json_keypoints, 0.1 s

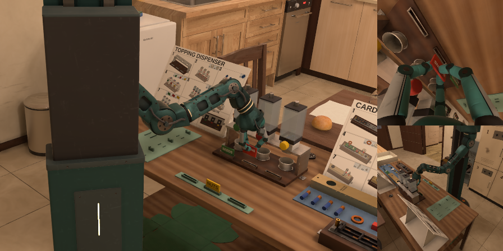R 187 -561 91, 9 -14 -99, 47 88 -8, 15, tips 0 -21 152, 5 3 149, -18 10 154. Base. Camera -1192 82 883, 86 -26 -43, -26 -96 6
{"arm": {"points": [175.4, -545.0, 209.0, 178.4, -576.7, 92.0, 194.9, -545.7, 89.3], "thumb": [0.0, -21.5, 152.3], "index": [4.8, 2.8, 148.9], "middle": [-17.9, 10.3, 153.5]}, "base": [0.0, 0.0, 0.000]}

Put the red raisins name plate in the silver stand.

{"arm": {"points": [177.4, -549.1, 185.5, 184.4, -575.8, 68.2, 193.7, -557.9, 66.5], "thumb": [0.0, -16.4, 150.7], "index": [-7.8, -4.5, 139.8], "middle": [-10.2, 6.1, 150.1]}}
